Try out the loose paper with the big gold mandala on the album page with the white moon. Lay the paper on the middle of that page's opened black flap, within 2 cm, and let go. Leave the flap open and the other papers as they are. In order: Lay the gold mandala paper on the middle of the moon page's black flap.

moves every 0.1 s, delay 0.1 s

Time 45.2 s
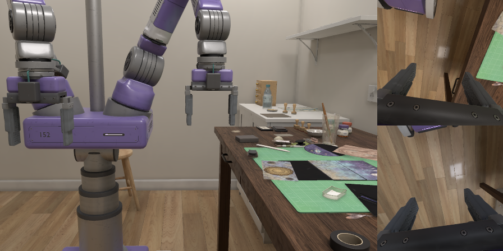C510 R426538405500600500600500504094e391442460 L513533442500600500600500504094e497429499

hold
L505501505500497500500
L512503514499494500500
L521506525499489499500
L529508535499484499500
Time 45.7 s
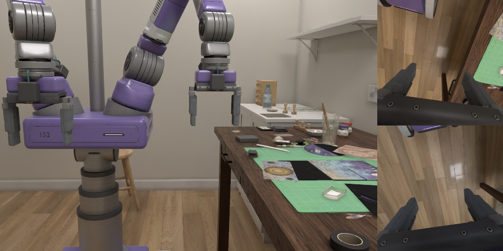C510 R426538405500600500600500504094e391442460 L518535447501600499599499513094e498428502

L533509540498482499500
L534509542498481499500
L535509542498481499500
L535509541499481499500
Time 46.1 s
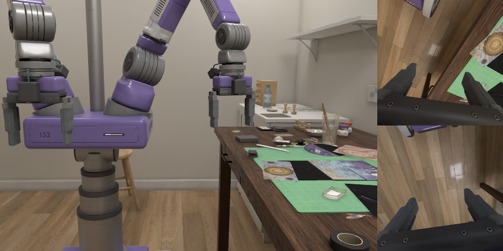C510 R426538405500600500600500504094e391442460 L532539465502600497592499540094e499427509

L535509541499481499500
L535509541498481498500
L535509542498481498500
L535509542499482499500
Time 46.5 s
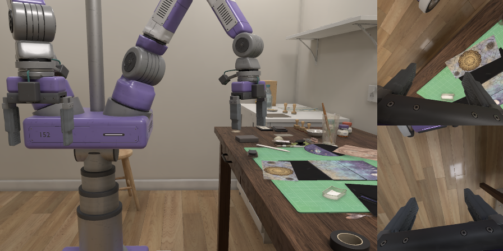C510 R426538405500600500600500504094e391442460 L548543483505600495576499565094e502428512

L535509541499482499500
L534509541499481499500
L530508536498483499500
L523506528499488499500
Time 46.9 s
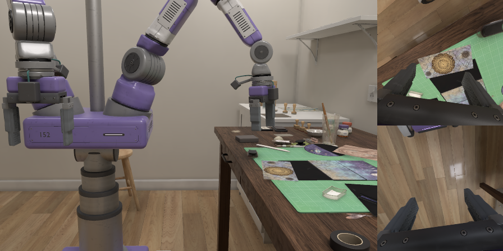C510 R426538405500600500600500504094e391442460 L561546499507600495559500581094e506431511

L513503517500493499500
L505501507500497499500
hold
hold
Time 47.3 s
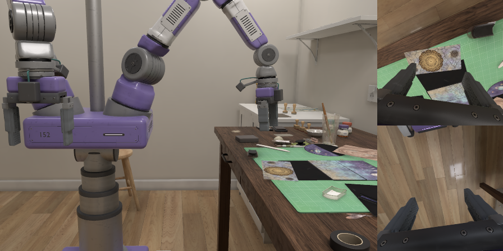C510 R426538405500600500600500504094e391442460 L566547505509599495551500586094e510434512

hold
L502502500500499500460
L512509500499496498460
L523518501498493495460
L531527502498490493500
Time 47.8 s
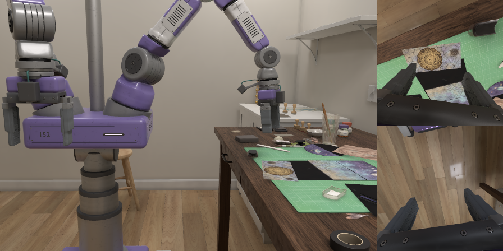C510 R426538405500600500600500504094e391442460 L571551505513599494546500589080e514437510

L534531502497488491470
L531533502496487490500
L526533503497487490500
L520530502497487490500
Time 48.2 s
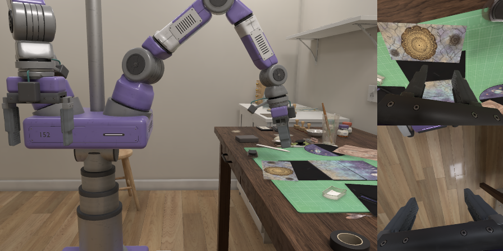C510 R426538405500600500600500504094e391442460 L584565506527596493529499596050e524448509

L514527501497488491500
L508523501498492494500
L504518500499496496500
L502513499499498498500
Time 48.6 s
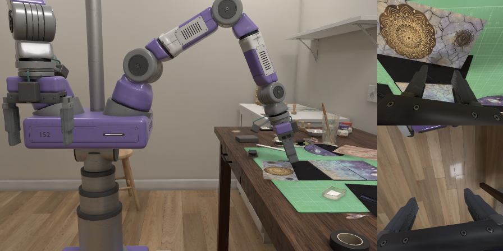C510 R426538405500600500600500504094e391442460 L588575506536593494517500599050e529454513

L500509500
L500505500
hold
hold
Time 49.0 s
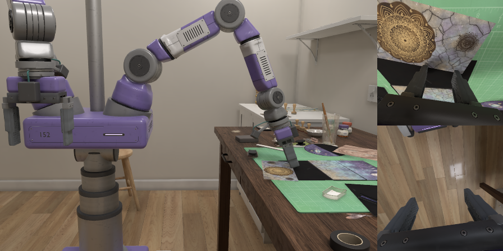C510 R426538405500600500600500504094e391442460 L588578506537593494515500599050e531458515

L507501501500499500500
L515502502500498500500
L523502504500495500500
L528502506500493500500
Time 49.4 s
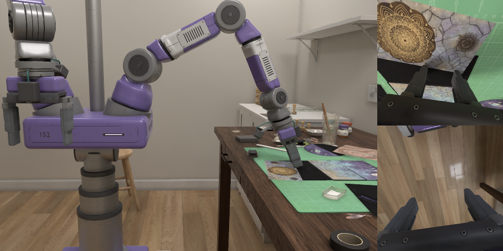C510 R426538405500600500600500504094e391442460 L592578507537593495513500599050e532459513

L529502506500491500500
L527502507500490500500
L521502505500492500500
L514502504500494500500
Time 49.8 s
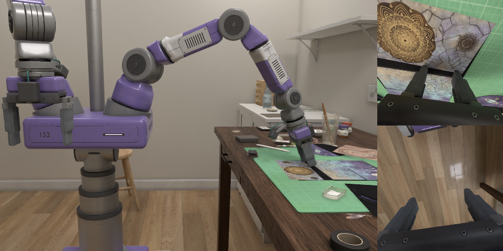C510 R426538405500600500600500504094e391442460 L604578510537593500500500600050e534465505

L508502502
hold
hold
hold
L500495500500499500540
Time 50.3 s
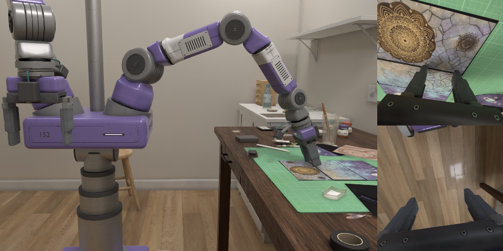C510 R426538405500600500600500504094e391442460 L606578510537593501496500600050e535468503

L499487500500499501540
L496477499500500503540
L490470500500501506540
L481467499500500508533
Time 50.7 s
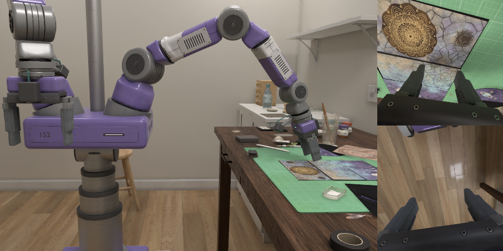C510 R426538405500600500600500504094e391442460 L604569510533594501496500600075e531462501

L472469500500500509500
L466473499500500509500
L464477500500500508500
L467483499500500506500
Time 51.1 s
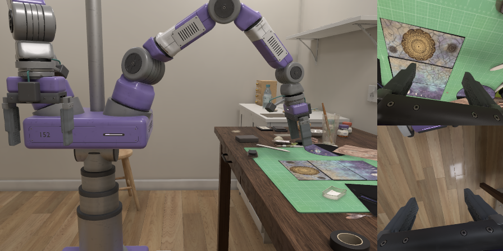C510 R426538405500600500600500504094e391442460 L593558510522597501495500600094e525453500

L474488500499500504500
L485494500
L495499500500500501500
hold
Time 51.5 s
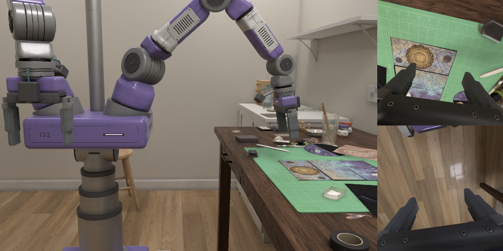C510 R426538405500600500600500504094e391442460 L583554510518598500495501600094e519445502

L501500500
hold
hold
hold
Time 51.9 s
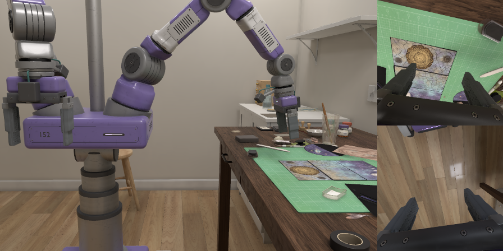C510 R426538405500600500600500504094e391442460 L584554510518598501495500600094e519445501

hold
hold
hold
hold
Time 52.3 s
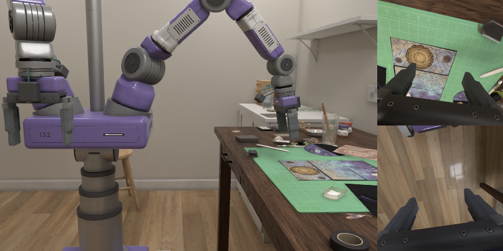C510 R426538405500600500600500504094e391442460 L584554510518598501495500600094e519445501

hold
hold
hold
hold
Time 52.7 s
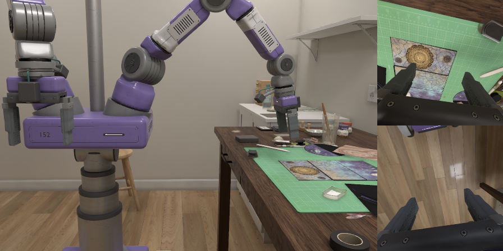C510 R426538405500600500600500504094e391442460 L584554510518598501495500600094e519445501

done
